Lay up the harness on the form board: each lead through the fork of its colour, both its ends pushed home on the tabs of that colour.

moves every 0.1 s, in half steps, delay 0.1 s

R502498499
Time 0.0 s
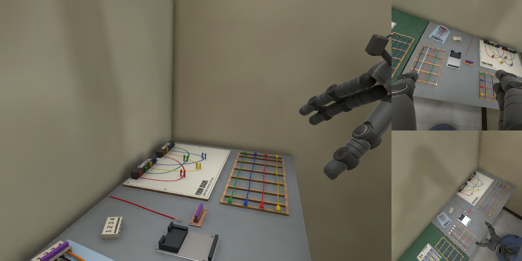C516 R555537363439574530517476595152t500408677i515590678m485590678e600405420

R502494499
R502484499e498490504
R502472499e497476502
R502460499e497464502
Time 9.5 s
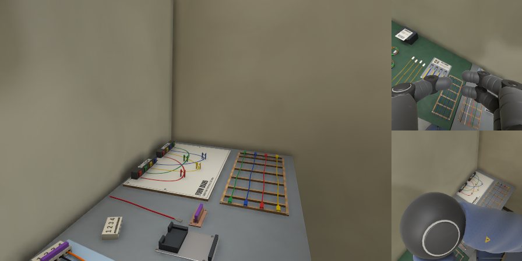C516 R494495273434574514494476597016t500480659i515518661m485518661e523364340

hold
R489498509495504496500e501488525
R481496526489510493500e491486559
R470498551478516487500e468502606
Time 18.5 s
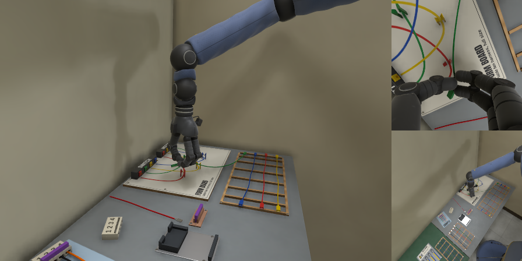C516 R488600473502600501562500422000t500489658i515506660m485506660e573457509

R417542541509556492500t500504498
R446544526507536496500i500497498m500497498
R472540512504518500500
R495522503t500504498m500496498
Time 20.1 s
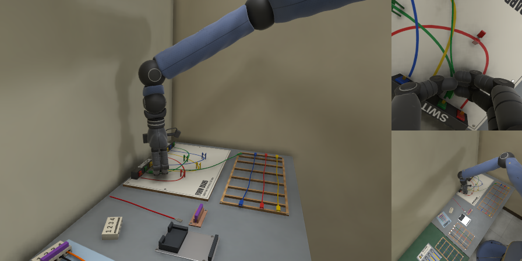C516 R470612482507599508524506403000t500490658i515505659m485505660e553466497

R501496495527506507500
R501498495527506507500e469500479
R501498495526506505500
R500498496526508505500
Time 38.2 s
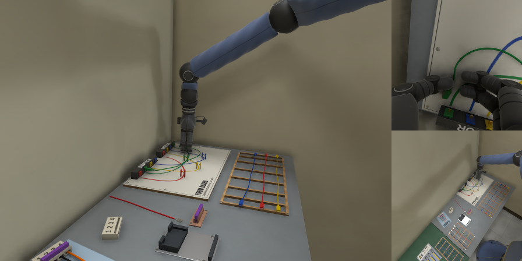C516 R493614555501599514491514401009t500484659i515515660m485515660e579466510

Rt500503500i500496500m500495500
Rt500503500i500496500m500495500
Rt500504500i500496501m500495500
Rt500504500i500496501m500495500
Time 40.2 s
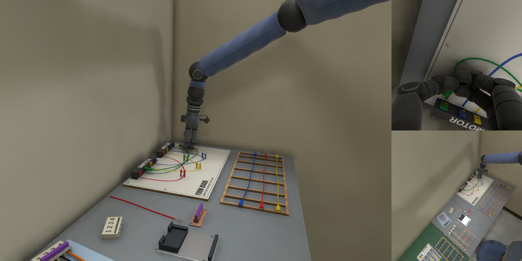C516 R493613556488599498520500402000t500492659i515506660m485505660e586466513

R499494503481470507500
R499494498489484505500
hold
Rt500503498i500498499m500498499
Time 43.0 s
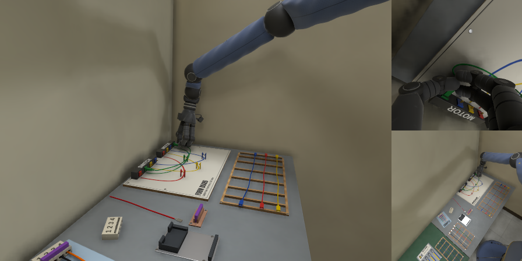C516 R487612557485597480543488411000t500494658i515506660m485508661e574470508

Rt500503498
R492494495
R491494496
R486494497501500502500
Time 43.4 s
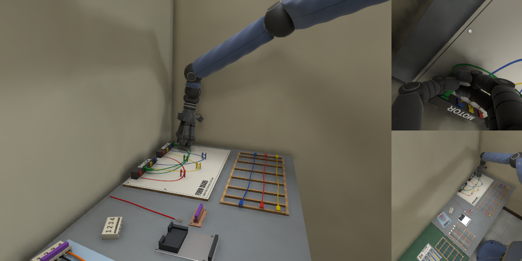C516 R487612557485597480543488411000t500494658i515506660m485508661e574471508

R482494497
R478494499t500502498i500497498m500494497
R474494499
R471494499
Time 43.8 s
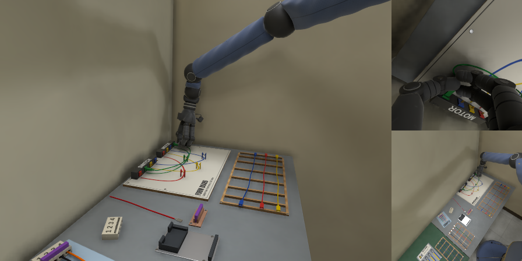C516 R486612558485597480543488410000t500495658i515507660m485509661e573471507

R467492499
R502496496500500500500
R502496496
hold
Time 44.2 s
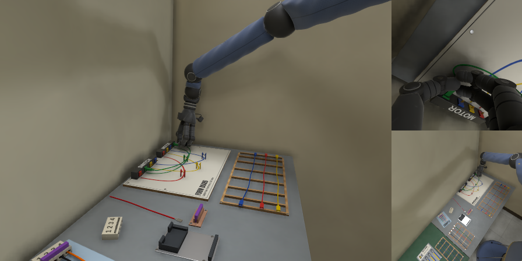C516 R487612558485597480543488411000t500494658i515507660m485508661e573471507

Rt500501499
hold
hold
hold
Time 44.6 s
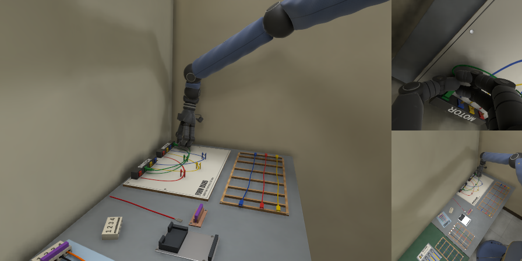C516 R487613558486597480543488411000t500494658i515506660m485508661e573471507

R500494496t500500499i500498499m500495498
R504494495t500495500i500503500m500501499
R504494495t500489501i500510500m500508499
Rt500487502i500513501m500510499
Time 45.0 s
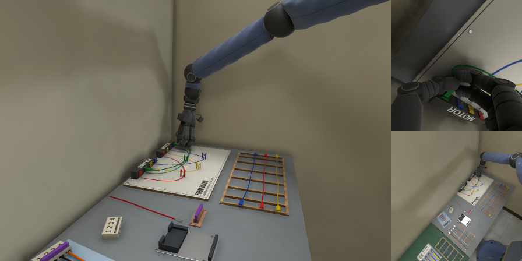C516 R487612557485597480543488411000t500492658i515506659m485508660e574471508

Rt500490501i500511501m500510500
hold
R505496497i500502500
Rm500501500
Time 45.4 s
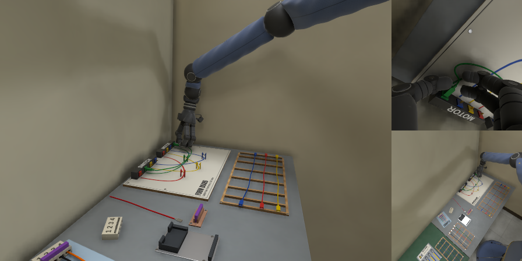C516 R487612557485597480543488411016t500480659i515519660m485518660e574471508

R504486500
R505468501
R511442498
R517418490500496500500
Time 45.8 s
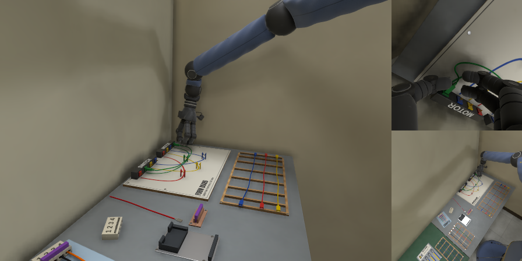C516 R488608558485597480543488411017t500480659i515519660m485519660e575469509

R527418467502490499500
R537440431503482498500
R543466401504476495500
R544488391504472495500
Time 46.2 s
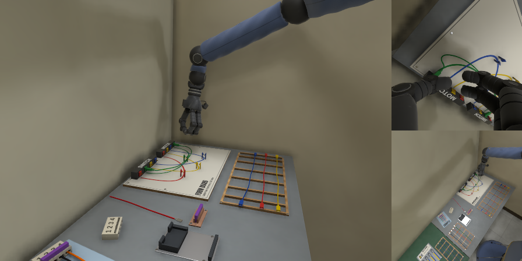C516 R494594548488597481551490415017t500480659i515519660m485519660e590458515

R542500388504472495500e533488508
R544502387505472497500e531490509
R544500387503472498500e527492507
R548500387503472498500e525496506
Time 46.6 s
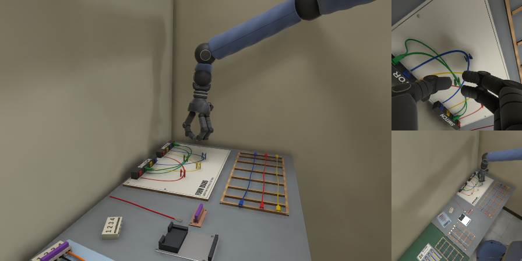C516 R503594525494599484568492427017t500480659i515519660m485519660e602454518

R545498386503472498500e521502504
R545500389505472497500e513504502
R544502387505470497500
R545502386504470500500
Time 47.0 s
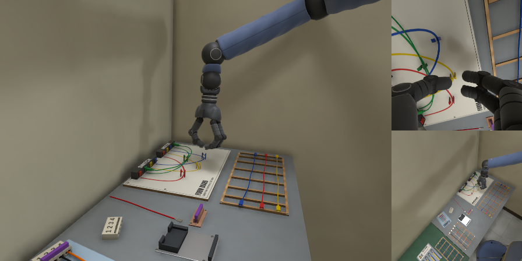C516 R513594502498599488582494442017t500480659i515519660m485519660e609453519

R547500388504472500500
R545498389504474500500
R545500386504472500500
R545500389504472500500e475500497
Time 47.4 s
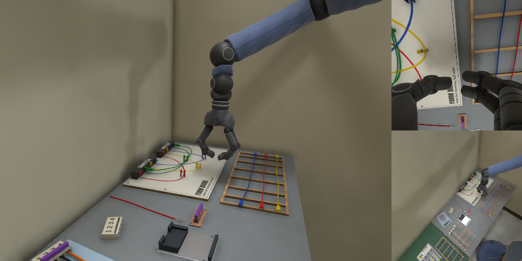C516 R522595478500600492592497461017t500480659i515519660m485519660e610454519

R545500389505472501500
R545500389505472501500
R547500392504472500500
R544498399505474501500
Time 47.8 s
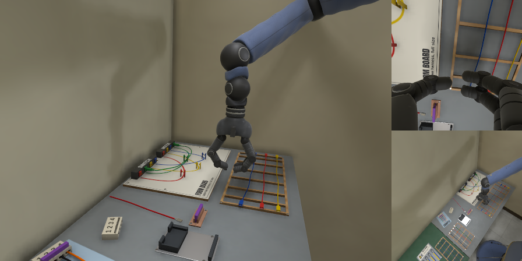C516 R532596454500600497598499481017t500480659i515519660m485519660e604455518

R537500414504478502500e457504491
R527500437503484501500e465506493
R517498462e479502496
R509498483e498502501
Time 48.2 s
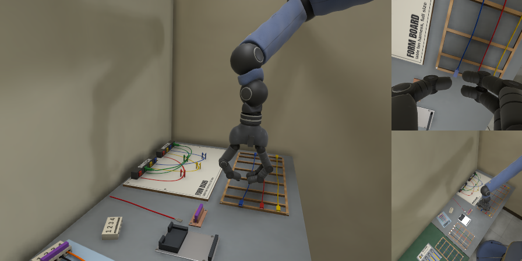C516 R539596438500600500600500496017t500480659i515519660m485519660e594456516

R502496496500498500500
hold
hold
R500516504
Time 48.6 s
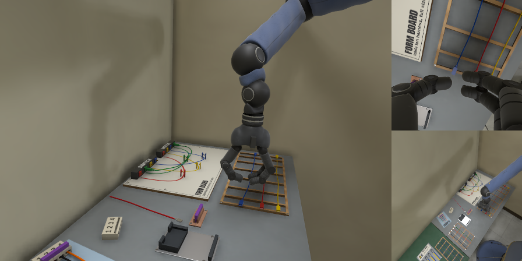C516 R540596438500600500600500497017t500480659i515519660m485519660e593457516

R501536513
R502560522499498498500
R504574526
R503566517498498501500e495520496
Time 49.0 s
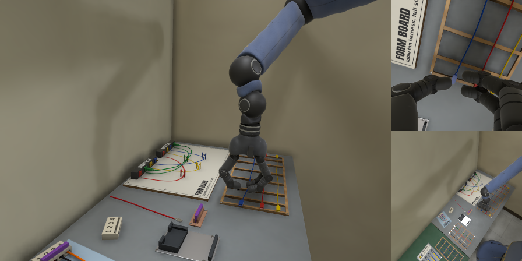C516 R540606441501600500600499498017t500480659i515519660m485519660e592459515

R503546505
R502522499
R503504498501500502500
R502500499
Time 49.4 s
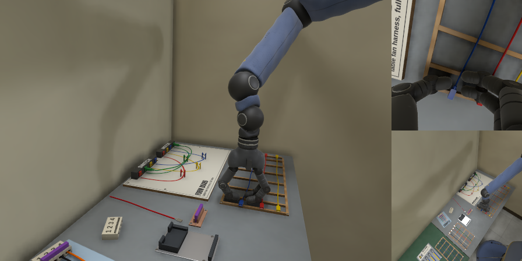C516 R540615443501600499600499498016t500480659i515518659m485519660e591463515

Ri500501502
Rt500505500i500498502m500496500
Ri500497502m500495500
R501500502t500505500m500495500
Rt500504500i500496501m500495500
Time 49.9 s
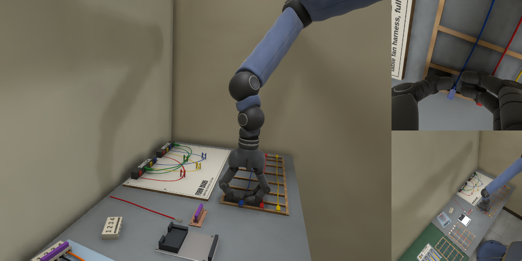C516 R540615443500600500600500498011t500483659i515517659m485516660e591463515

Rt500504500i500496501m500495500
Rm500495500
Rt500504500i500497502m500495500
Rt500504500i500497502m500495500
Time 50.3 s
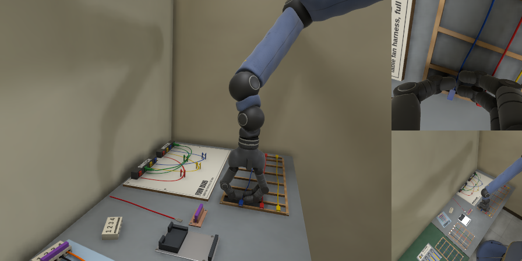C516 R540615443500600500600500498001t500487659i515512659m485511660e591463515

Rt500504500i500497502m500495500
Rt500505499i500496501m500500499
Rt500505499i500496501
Rt500506499i500496501
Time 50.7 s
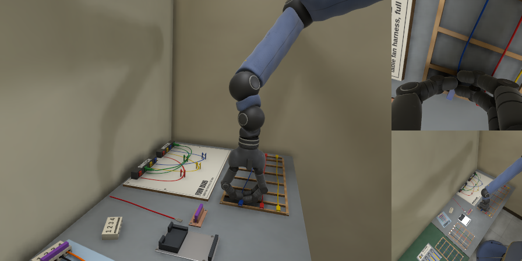C516 R540615443500600500600500498000t500490660i515510659m485507661e591463515

Ri500496501
hold
Ri500496501
Rt500501498m500499499
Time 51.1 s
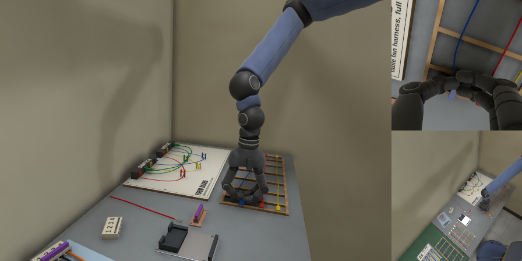C516 R540615443500600500600500498000t500493660i515508659m485510661e591463515

Rt500503497i500499500m500498499
Rt500505496i500498499m500496498
Rt500507495i500497498m500495497
R501494497i500497499
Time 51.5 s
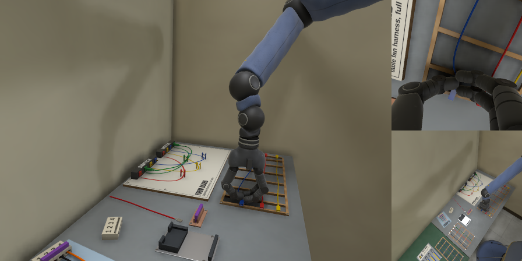C516 R540615443500600500600500498000t500493660i515507659m485510660e591463515

R501478497t500506496m500496498
R493458504500506500500t500505497i500498500m500497499
R476442522500518500500
R455440541500530500500
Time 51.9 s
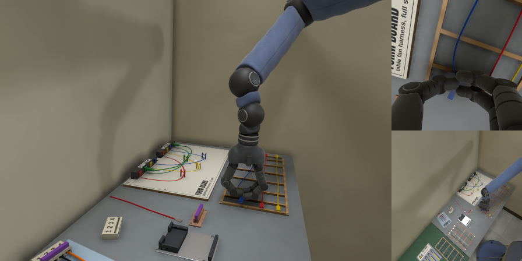C516 R539611444500600500600500497000t500493660i515508659m485509660e593461515

R436456560500542500500
R424470572500552500500e498480501
R420476576499554498500
R419474575500554500500
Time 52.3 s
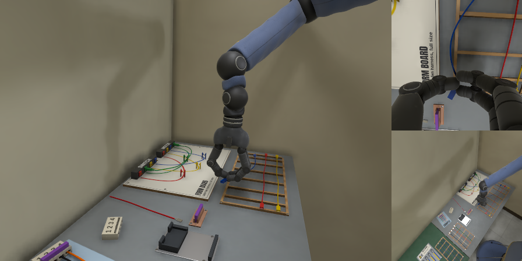C516 R526602456500600499594500467000t500494660i515508660m485509660e596457517

R422474573502554499500
R422472573502552499500
R419474575503552501500
R421484574503552501500e461498489
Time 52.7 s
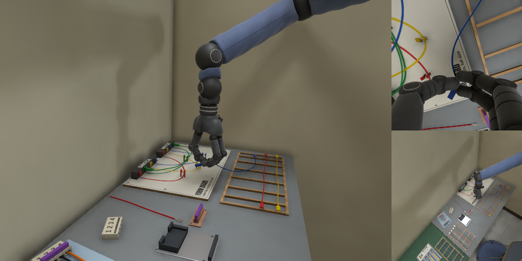C516 R508596473501600499573499432000t500494660i515508660m485509660e592455516

R422498575504548500500e446500484
R425514576506542499500e431510479
R428532574508536498500e422520472
R430542570510530497500
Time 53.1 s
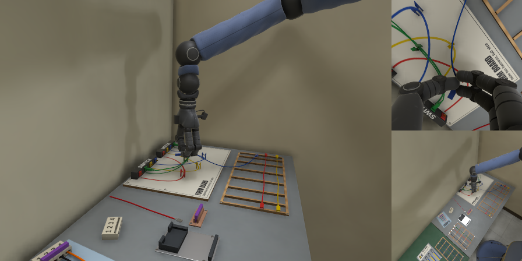C516 R491597489502600501545500411000t500494660i515508660m485509660e581455512

R438548563510524497500
R453550550508518498500
R472542527506510499500
R487532510504504500500
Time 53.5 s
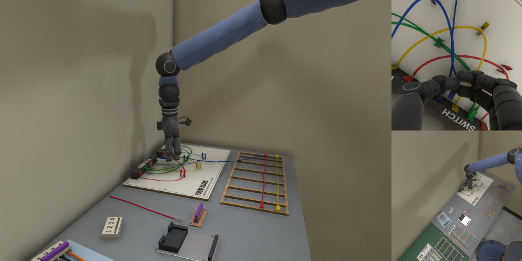C516 R477607503506600505526503404000t500494660i515508660m485509660e565461505

R498514501
hold
hold
hold
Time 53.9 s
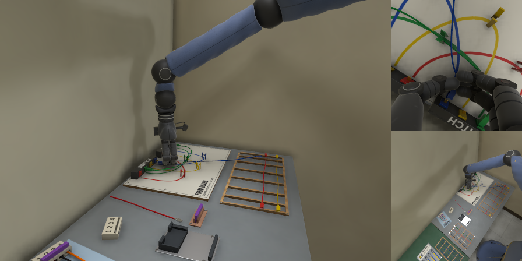C516 R476612505506600506525505403000t500494660i515508660m485509660e562464503

hold
R502498499
hold
hold
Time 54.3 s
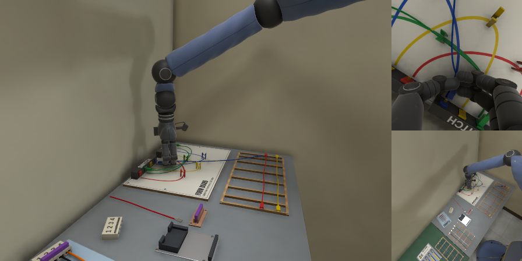C516 R475612505506600507525505403000t500494660i515508660m485509660e562464503

hold
R502496499503502501500
R502494499508506502500
R501492497514510503500
R501492497514512503500
